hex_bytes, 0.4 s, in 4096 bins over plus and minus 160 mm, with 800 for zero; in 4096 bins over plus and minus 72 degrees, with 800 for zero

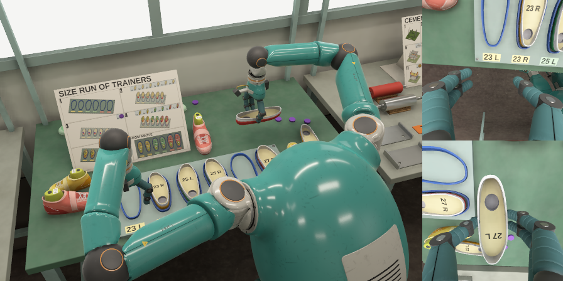R 137 890 1112, 1 100 0, -37 0 93, 45, tips 0 -31 145, 12 30 146, -12 32 146. L -245 868 693, -1 100 1, 96 0 29, 72, tips 0 45 146, 12 -44 147, -12 -44 146. Base. Camera 1015, -1 67 74, 100 2 0

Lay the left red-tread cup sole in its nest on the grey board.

AAA4288107FF8073CAC578007E880A80081480A80081880C8008008008008008006C8800800800800800800800800800800800800
